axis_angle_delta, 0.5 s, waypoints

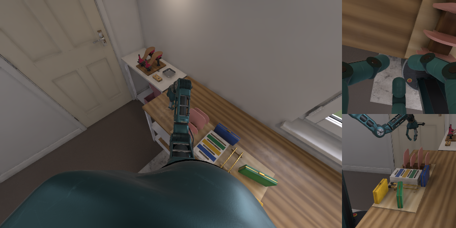R 553 239 977, 0 0 -100, -58 -82 0, 27, tips 0 -23 153, 19 11 153, -19 11 153. Base. Camera 95 32 1620, 50 26 -83, 45 -89 0

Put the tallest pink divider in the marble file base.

position: -0.1 0.1 0.0; rotation: -0.34 -0.94 0.10 0.1; gripper: 2.8; index: 0.0 0.0 0.0; middle: 0.0 0.0 0.0
base: 0.2 0.0 -12.5
